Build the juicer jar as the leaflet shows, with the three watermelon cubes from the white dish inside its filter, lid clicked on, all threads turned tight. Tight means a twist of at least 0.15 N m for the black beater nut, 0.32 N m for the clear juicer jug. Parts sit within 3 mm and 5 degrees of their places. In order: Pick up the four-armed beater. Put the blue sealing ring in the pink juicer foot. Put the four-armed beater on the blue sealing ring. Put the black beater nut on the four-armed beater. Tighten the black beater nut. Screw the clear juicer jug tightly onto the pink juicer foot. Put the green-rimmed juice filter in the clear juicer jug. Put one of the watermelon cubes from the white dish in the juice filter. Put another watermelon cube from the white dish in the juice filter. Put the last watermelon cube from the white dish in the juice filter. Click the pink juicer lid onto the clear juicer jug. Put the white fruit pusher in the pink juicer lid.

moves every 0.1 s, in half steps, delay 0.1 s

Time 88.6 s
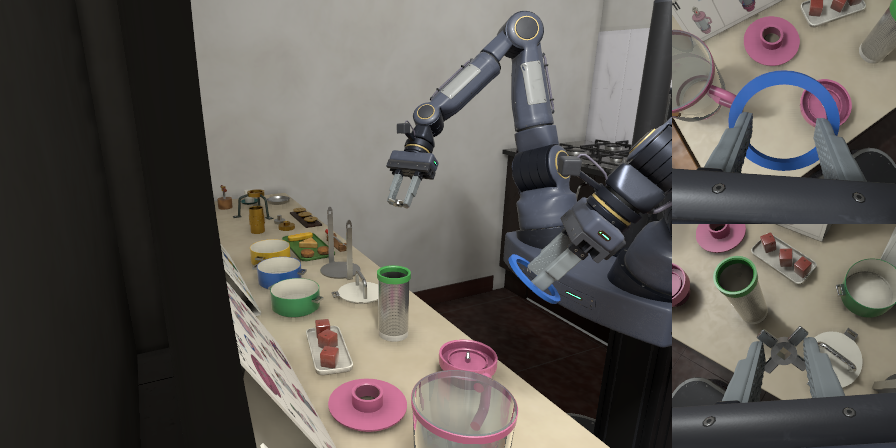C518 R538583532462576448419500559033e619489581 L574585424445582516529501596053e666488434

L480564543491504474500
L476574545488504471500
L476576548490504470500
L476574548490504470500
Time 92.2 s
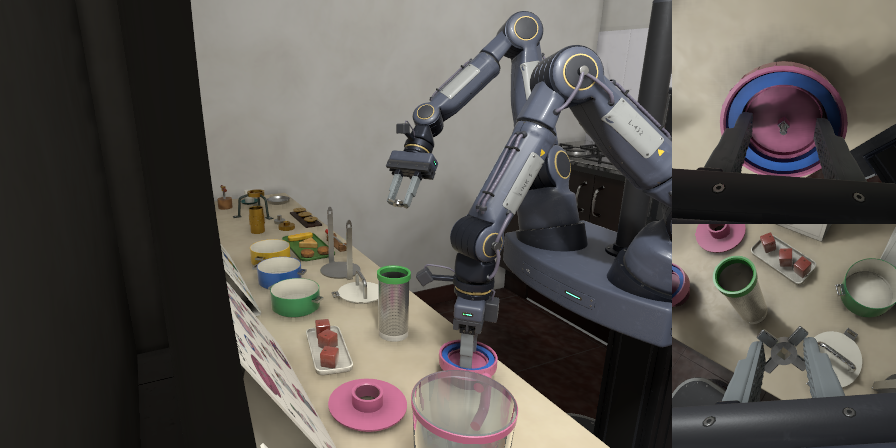C518 R538583533462576448419500559033e619489581 L561634449499600499538501593053e602511471

hold
hold
hold
R504500495 L502496499
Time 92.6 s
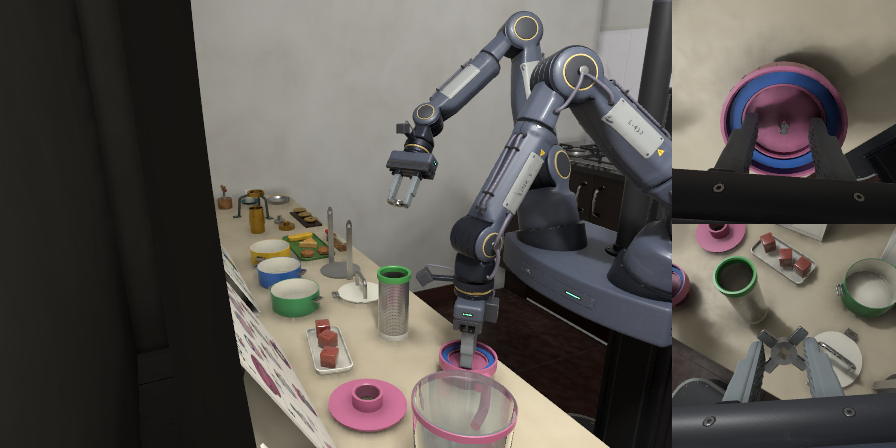C518 R538583533462576448419500559033e619489581 L561634449499600499538501593043e602511471

R508504487502500499500 L502492499
R512512473506498498500 L503482498
R519520458510498497500 L506472495500500503500
R527528442514496495500 L510462487503500508500
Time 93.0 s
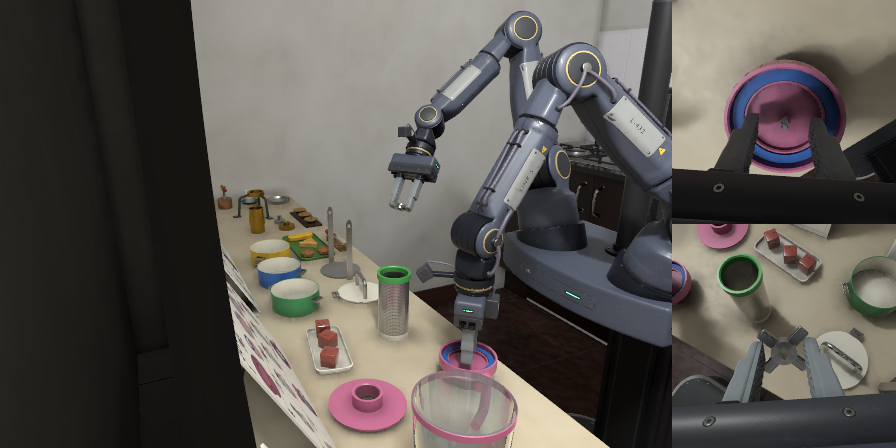C518 R540587526465580451418499558033e616489579 L561629449497600499538502593043e604509471

R530534430515496494500 L516454478506500511500
R532538423517496492500 L524446465506500515500
R534540422517496490500 L531442454508500521500
R534540422517494490500 L535440446509500526537
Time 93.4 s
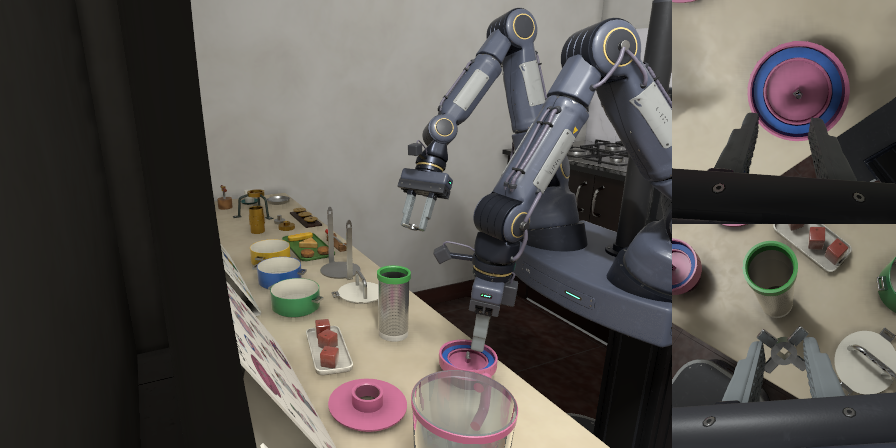C518 R546595511471587460416498555033e609488565 L565619442486599504538501593043e616498459

R530540423517494492500 L536440445511500524500
R528542421517496492500 L538438444511500524500
R527542422516496491500 L538438447510498523500
R525540424516494491500 L538438447508498524500
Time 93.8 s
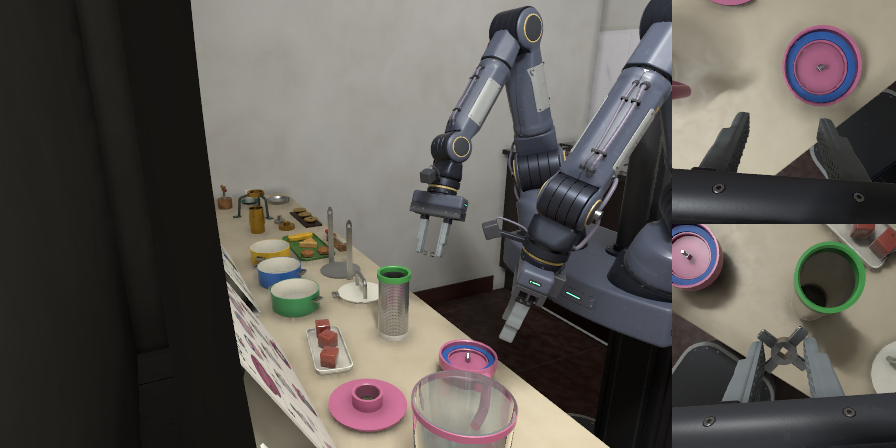C518 R552604494479593471414496552033e604489541 L573606429468594512537501593072e638490442

R522540423516494491500 L536438448509500526500
R523540420516494491500 L536438448511500524500
R521538422514494489500 L536438448510500523500
R518538421514494489500 L534440449510500523500
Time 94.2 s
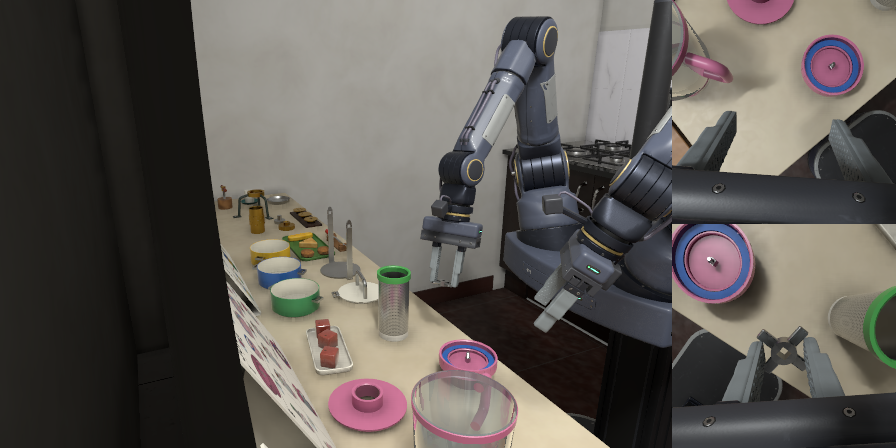C518 R556614474488598483412497547033e604497519 L582591416449584519536501593080e660489433

R517538420516494491500 L532448456508500521500
R517538420516494491500 L525458466508500517500
R515538426514496489500 L516472478506500511500
R514534435513496490500 L509484488
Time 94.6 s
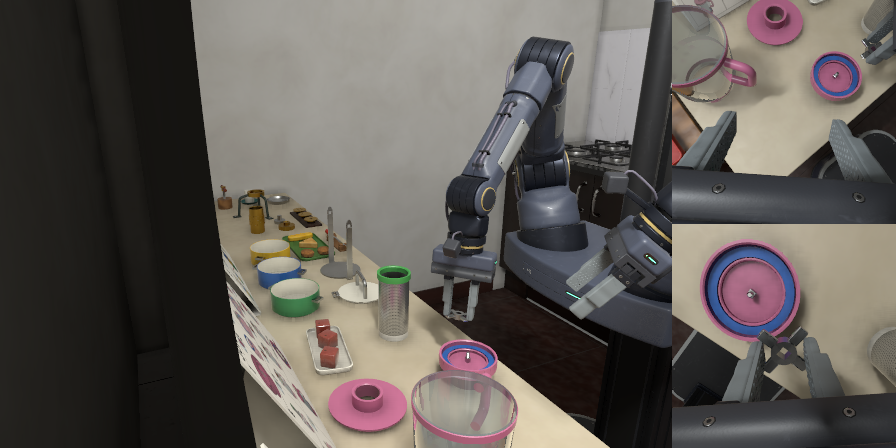C518 R560623457496600495410499543033e604509501 L586583409440577523536500593080e670489432

R511530444510496493500 L503492498501500502500
R508522461506496495500
R504514479
R503506490502500499500
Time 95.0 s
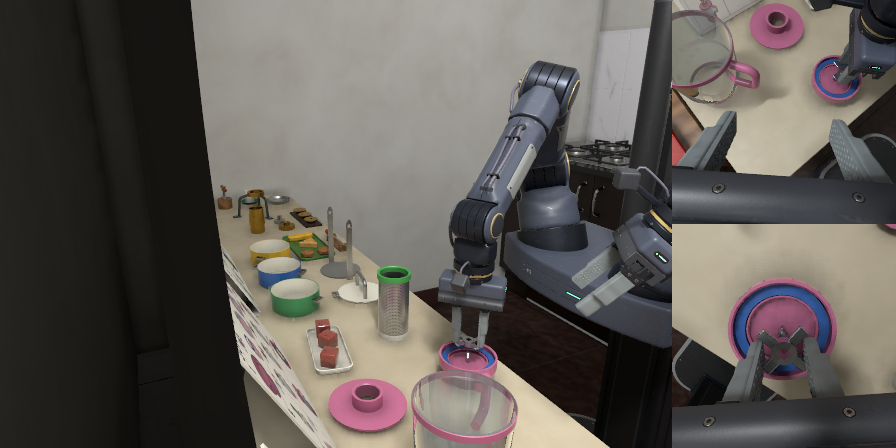C518 R561627449500600500409500541033e604518492 L586583408440577524536500593080e671489432

hold
hold
hold
hold
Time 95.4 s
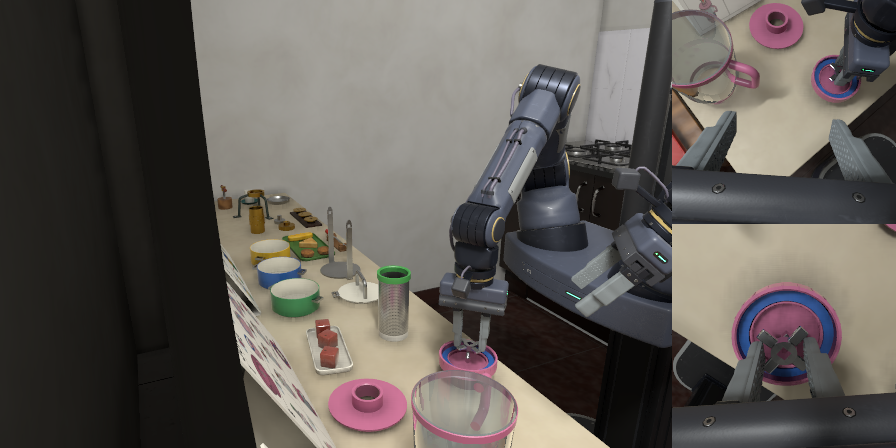C518 R561628449500600500409500541033e603519492 L586583409440577524536500593080e670489432

hold
R499498506 L502498506
hold
L501498504
